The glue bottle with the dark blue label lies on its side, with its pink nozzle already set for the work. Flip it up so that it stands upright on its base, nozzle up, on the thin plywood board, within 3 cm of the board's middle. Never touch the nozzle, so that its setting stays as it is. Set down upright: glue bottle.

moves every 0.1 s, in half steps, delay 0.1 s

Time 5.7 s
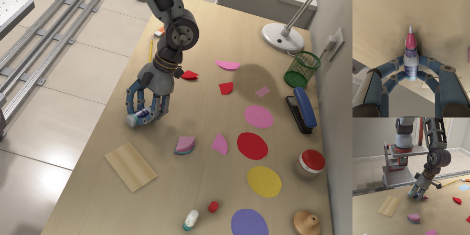C549 R504663389475594477569500428025t518480647i518521647m482520647r482481647e454537421

R499446478524506510500
R498448470538508512500t500509497i500485495
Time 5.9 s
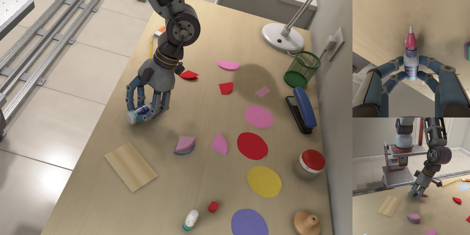C549 R504658389474594479569503428025t518480646i518521647m482520647r482481646e453536420

R496456463547510511500
R496466456552510505500
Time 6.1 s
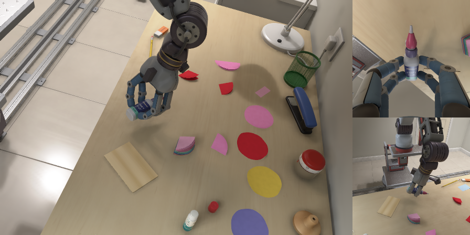C549 R503652386469595493567516427025t518480646i518521647m482520647r482481646e451536415

R497470453554508496500
R494478450554508489500
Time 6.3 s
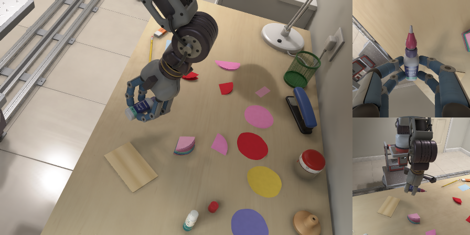C549 R503648382468594512563531429025t518480646i518521647m482520647r482481646e451539407

R491484450552508483500
R491490450548510478500
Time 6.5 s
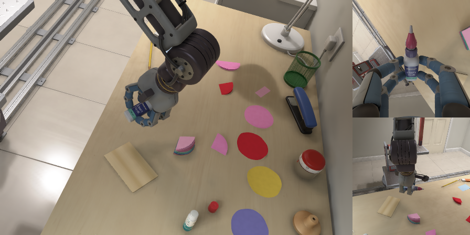C549 R503646377472591531563542435025t518480646i518521647m482520647r482481646e449542399

R490494451545510471500
R491498453542510466500
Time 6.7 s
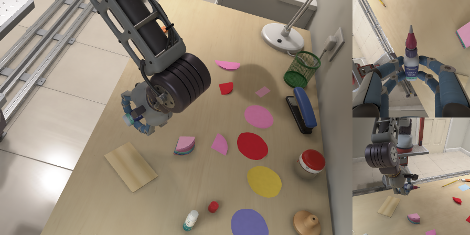C549 R502644373480585548564548441025t518480646i518521647m482520647r482481646e447545390

R491502455537512462500
R492506457532514458500
